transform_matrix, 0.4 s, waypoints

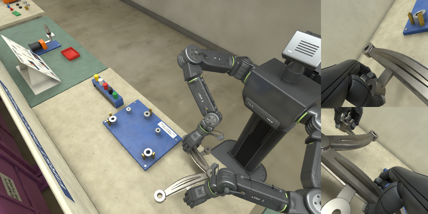R 481 -70 100, -1 0 -100, 100 -7 -1, 33, tips 13 17 104, 18 64 105, 3 62 105, -11 60 102, -23 59 92. L 617 106 100, 0 0 -100, -93 38 0, 26, tips 13 -20 104, 18 -58 105, 3 -59 105, -10 -53 102, -23 -54 92. Base. Camera 862 238 991, -34 -54 -77, -84 55 -1
right matrix: 0.073 0.997 -0.005 0.481 0.997 -0.073 -0.001 -0.070 -0.001 -0.005 -1.000 0.100; gripper: 0.033; thumb: 0.013 0.017 0.104; index: 0.018 0.064 0.105; middle: 0.003 0.062 0.105; ring: -0.011 0.060 0.102; little: -0.023 0.059 0.092
left matrix: -0.379 -0.925 -0.001 0.617 -0.925 0.379 0.001 0.106 -0.001 0.002 -1.000 0.100; gripper: 0.026; thumb: 0.013 -0.020 0.104; index: 0.018 -0.058 0.105; middle: 0.003 -0.059 0.105; ring: -0.010 -0.053 0.102; little: -0.023 -0.054 0.092
base: 0.000 0.000 0.000

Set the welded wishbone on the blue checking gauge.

right matrix: -0.254 0.967 0.000 0.512 0.967 0.254 -0.003 -0.100 -0.003 -0.001 -1.000 0.109; gripper: 0.018; thumb: 0.013 0.039 0.098; index: 0.018 0.049 0.102; middle: 0.004 0.055 0.103; ring: -0.011 0.056 0.102; little: -0.023 0.058 0.092
left matrix: -0.058 -0.998 0.002 0.584 -0.998 0.058 -0.002 0.112 0.002 -0.002 -1.000 0.109; gripper: 0.011; thumb: 0.015 -0.046 0.094; index: 0.017 -0.042 0.100; middle: 0.003 -0.050 0.102; ring: -0.010 -0.052 0.102
